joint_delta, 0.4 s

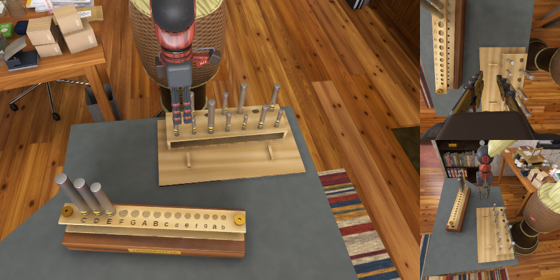R joints 27 14 30 88 0 47 85, 545 -266 281, 0 -1 -100, -93 37 -1, 34. Torso joints 306. Camera 1012 -478 860, -49 32 -81, 52 85 2

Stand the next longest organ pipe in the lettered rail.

R419425546605505429578500
